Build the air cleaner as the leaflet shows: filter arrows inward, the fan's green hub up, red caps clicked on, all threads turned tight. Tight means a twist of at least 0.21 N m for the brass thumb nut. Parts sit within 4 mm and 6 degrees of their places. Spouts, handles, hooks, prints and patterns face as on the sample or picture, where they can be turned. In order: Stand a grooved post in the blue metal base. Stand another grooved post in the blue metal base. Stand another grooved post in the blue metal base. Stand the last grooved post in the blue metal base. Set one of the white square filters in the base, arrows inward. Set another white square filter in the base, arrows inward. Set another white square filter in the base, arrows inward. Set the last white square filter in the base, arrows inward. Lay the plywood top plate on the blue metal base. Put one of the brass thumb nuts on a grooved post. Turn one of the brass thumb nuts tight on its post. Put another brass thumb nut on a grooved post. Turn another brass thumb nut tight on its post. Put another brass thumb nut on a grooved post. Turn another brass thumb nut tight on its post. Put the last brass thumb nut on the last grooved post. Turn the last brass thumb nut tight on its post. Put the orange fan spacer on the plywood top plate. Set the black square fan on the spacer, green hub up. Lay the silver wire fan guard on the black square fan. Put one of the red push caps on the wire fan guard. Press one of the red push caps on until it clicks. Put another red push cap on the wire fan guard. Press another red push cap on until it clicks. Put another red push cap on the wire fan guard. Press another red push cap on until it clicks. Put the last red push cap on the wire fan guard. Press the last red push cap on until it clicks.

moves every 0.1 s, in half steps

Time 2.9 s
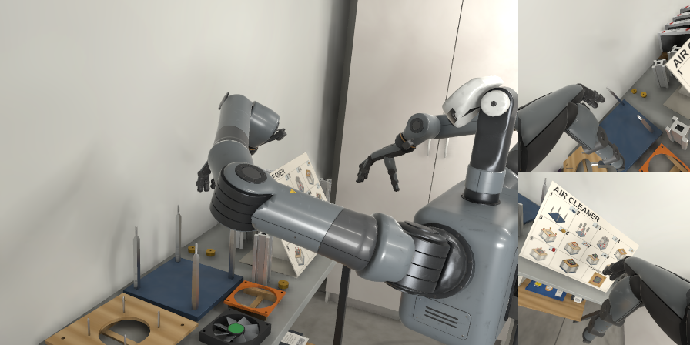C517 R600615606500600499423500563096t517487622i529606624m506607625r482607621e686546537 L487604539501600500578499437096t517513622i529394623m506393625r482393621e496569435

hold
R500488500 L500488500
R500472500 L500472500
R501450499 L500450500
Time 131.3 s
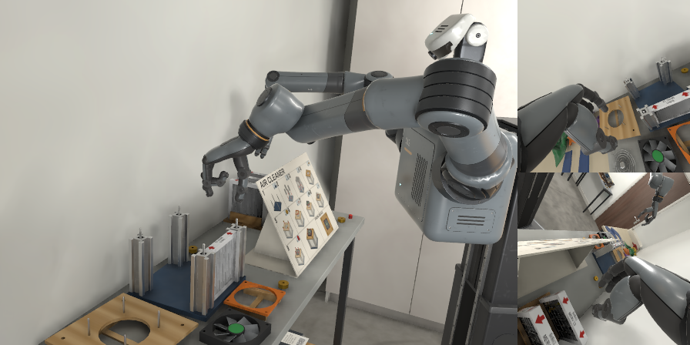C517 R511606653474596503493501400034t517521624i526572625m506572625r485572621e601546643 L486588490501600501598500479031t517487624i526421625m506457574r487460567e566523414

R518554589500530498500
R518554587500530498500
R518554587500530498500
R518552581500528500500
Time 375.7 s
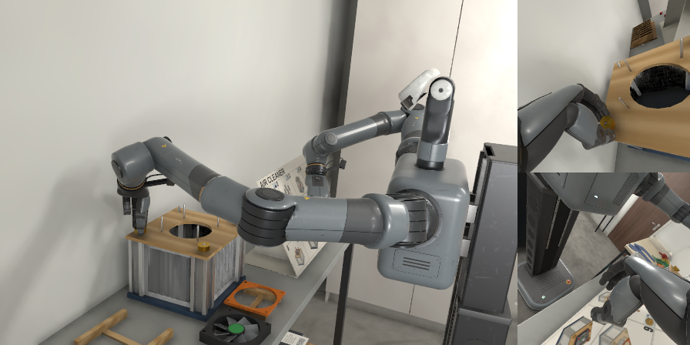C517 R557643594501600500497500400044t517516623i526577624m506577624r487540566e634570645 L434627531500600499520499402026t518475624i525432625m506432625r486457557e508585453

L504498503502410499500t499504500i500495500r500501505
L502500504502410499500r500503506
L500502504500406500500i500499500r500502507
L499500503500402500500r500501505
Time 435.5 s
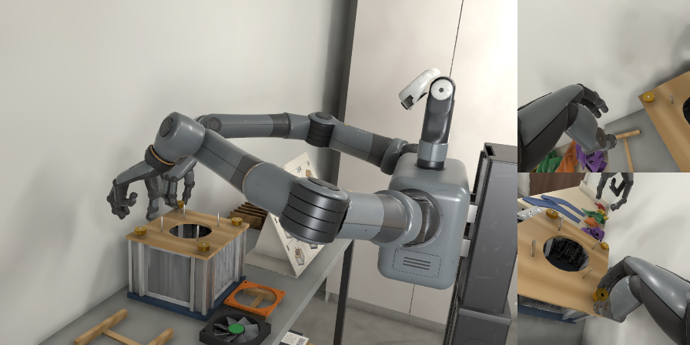C517 R453626572501600500437500422019t517527623i525565625m506561625r486543556e553576610 L439606501501600500597500477044t517483623i526423624m506423625r487460567e525571429

hold
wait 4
R502508499
R502514499
R501512502
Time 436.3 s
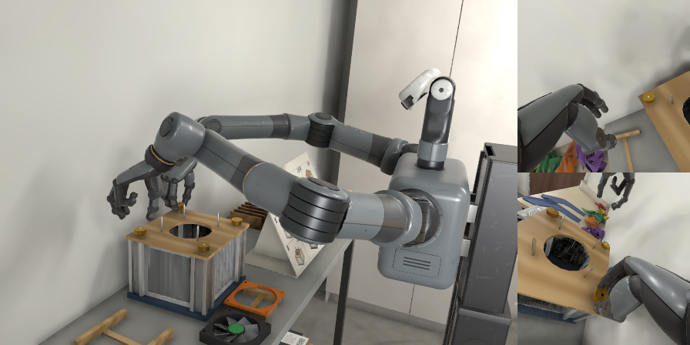C517 R453627572501600500437500422019t517527623i525565625m506561625r486543556e553576611 L439606501501600500597500477044t517483623i526423624m506423625r487460567e525571429

hold
Rt503518495i499488496m500491496
hold
R502498499500506500500t503517495i499489496m500492496
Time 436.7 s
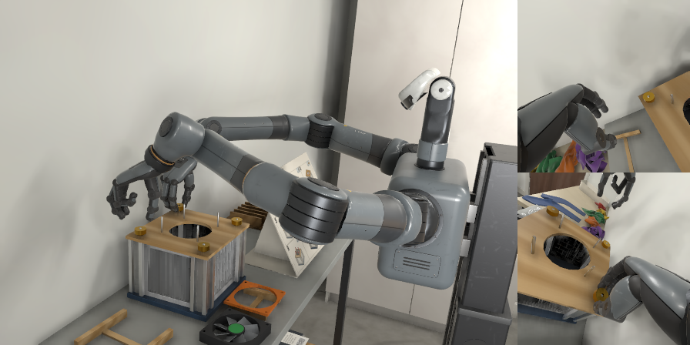C517 R453628572500600500437500422020t517527623i525565625m506561625r486543556e553577611 L439606501501600500597499477044t517483623i526423624m506423625r487460567e525571429

R502498499500536500500t503515496i499490497m500493497
R504498498500568500500t503514497m500494498e529436519
R505498497500582500500t503513497i499492498m500495498
R505500497500584500500
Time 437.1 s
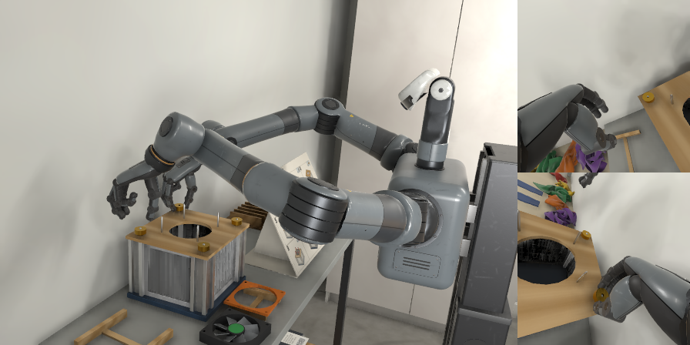C517 R453628572501600500407501462020t517527623i525565625m506562625r486543556e557566613 L439606502501600500597499477044t517483623i526423624m506423625r487460567e525571429

R505500496500584500500t503512497e510414442
R505500496500584500500
R503500496500586500500t503511498e494448417
R502500495502592499500
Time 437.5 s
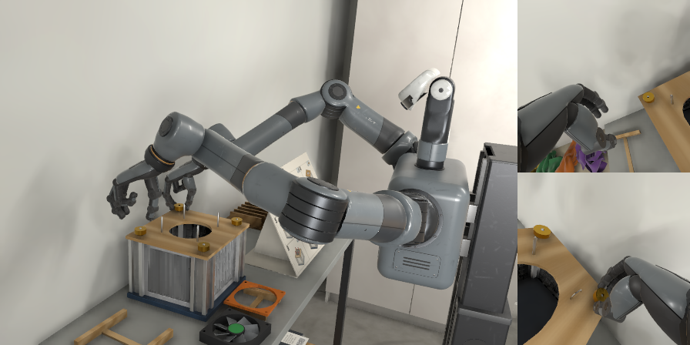C517 R453628573501600499403502525020t517527624i525565625m506562624r486543556e558551599 L439606502501600500597499477044t517483623i526423624m506423625r487460567e524571430

R502500495502596499500
R500500496502598499500e469518411 L501500497
R499500494502598499500
R499500494502594499500e460568430
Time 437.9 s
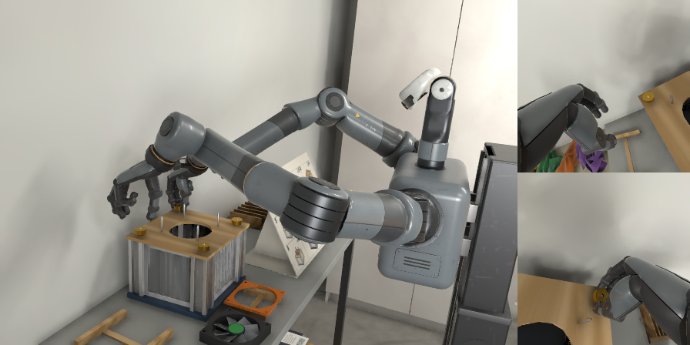C517 R453628573501600500445501583020t517526624i525565625m506562624r486543556e552554582 L439606501500600500597500477044t517483623i526423624m506423625r487460567e525571429

R497500493500586500500e457596447
R498502496500562500500e469586462
R500502496500528500500
hold
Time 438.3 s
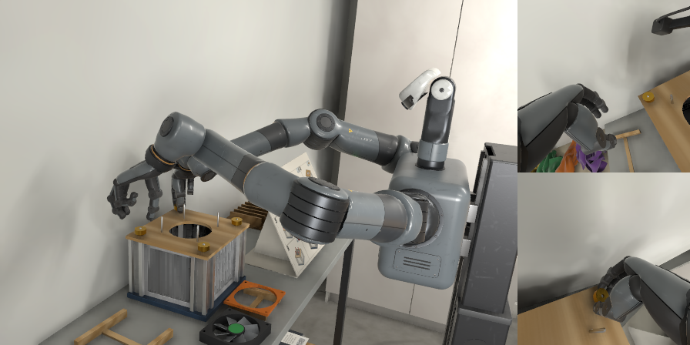C517 R453628573500600500478501598020t516526624i525564625m506562624r486543556e546568574 L439606501501600500597500477044t517483623i526423624m506423625r487460567e525571429

hold
Ri499493498m500496498
R497498495t501505499i500497499m500498499
R497496493500492500500t499500500i500501500m500501500
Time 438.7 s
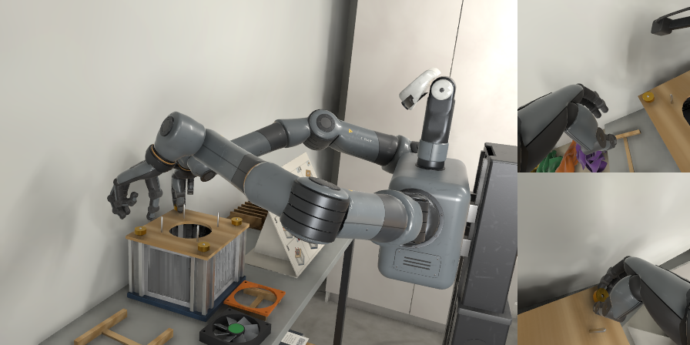C517 R453628573501600500478501597021t516526624i525565625m506563625r486543556e546569574 L439606501501600500597500477044t517483623i526423624m506423625r487460567e525571429

R497494495500462500500t500499500
R497494495500434500500t500498500i500501500m500501500
R501494497499416498500t501497500i500501500m500501500 L501500502
R504496498499404498500t501496500i500503500m500502499e538450588
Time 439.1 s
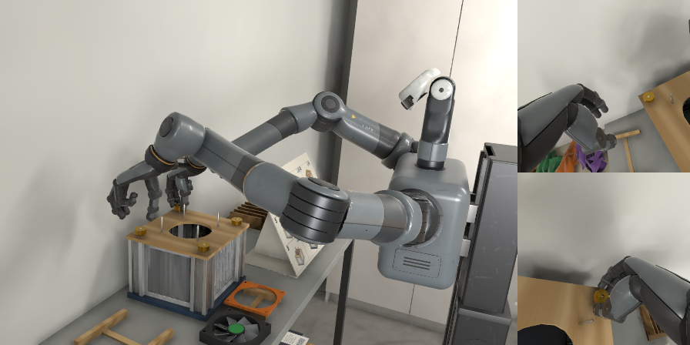C517 R453627572502600500432501574027t516523624i525567625m506566625r486543556e551558586 L439606501501600500597500477044t517483623i526423624m506423625r487460567e525571429

R504496498498398501500t501496500i501505500m500507499r500498504
R503498496498396501500t500498500m500508499r500499505
R502500499498398501500r500499505e527512580
R501502502498406501500m500502500r500499506
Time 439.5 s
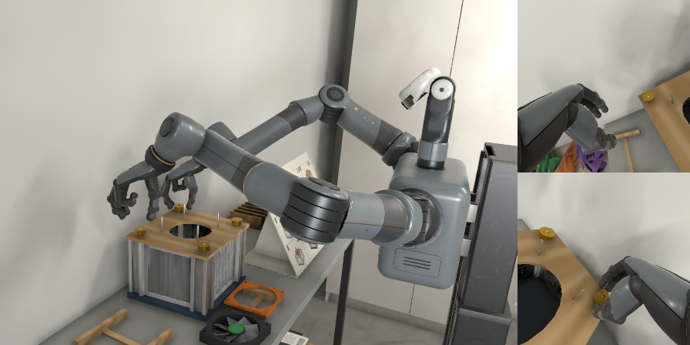C517 R454627571501600500400501506036t517521624i526572625m506574624r487542561e558555605 L439606501501600500597500477044t517483623i526423624m506423625r487460567e525571429

R501502502498412501500t500501500m500499501e506556564
R499502503499414498500r500499504e492594559
R497504504499414498500m500499500e481618540
R498506505499412498500r500500502e469616504
